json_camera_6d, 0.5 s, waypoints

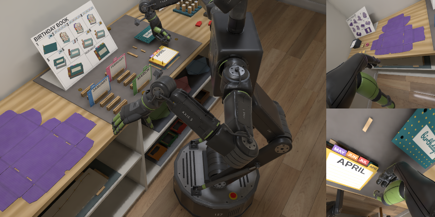R 26 -390 1910, 79 61 -4, -20 33 92, 16, tips 15 31 124, 21 62 126, 3 62 125, -13 63 122, -27 64 109. L -100 62 1169, 2 68 73, 100 0 -2, 96, tips 15 12 123, 21 -106 124, 4 -106 125, -13 -107 122, -28 -104 102. Base. Camera 1990, -2 -69 -73
{"right": {"position": [0.026, -0.390, 1.910], "rotation": [-0.575, 0.723, -0.383, -0.203, 0.328, 0.923], "gripper": 0.016, "thumb": [0.015, 0.031, 0.124], "index": [0.021, 0.062, 0.126], "middle": [0.003, 0.062, 0.125], "ring": [-0.013, 0.063, 0.122], "little": [-0.027, 0.064, 0.109]}, "left": {"position": [-0.100, 0.062, 1.169], "rotation": [0.012, -0.731, 0.683, 1.000, -0.002, -0.020], "gripper": 0.096, "thumb": [0.015, 0.012, 0.123], "index": [0.021, -0.106, 0.124], "middle": [0.004, -0.106, 0.125], "ring": [-0.013, -0.107, 0.122], "little": [-0.028, -0.104, 0.102]}, "base": [0.000, 0.000, 0.000]}

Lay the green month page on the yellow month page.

{"right": {"position": [0.008, -0.404, 1.851], "rotation": [-0.577, 0.646, -0.500, -0.551, 0.144, 0.822], "gripper": 0.016, "thumb": [0.015, 0.031, 0.124], "index": [0.021, 0.062, 0.126], "middle": [0.003, 0.062, 0.125], "ring": [-0.013, 0.062, 0.122], "little": [-0.027, 0.065, 0.109]}, "left": {"position": [-0.099, 0.061, 1.169], "rotation": [0.012, -0.731, 0.682, 1.000, -0.003, -0.021], "gripper": 0.096, "thumb": [0.015, 0.012, 0.123], "index": [0.021, -0.106, 0.124], "middle": [0.004, -0.106, 0.125], "ring": [-0.013, -0.107, 0.122], "little": [-0.028, -0.104, 0.102]}, "base": [0.000, 0.000, 0.000]}
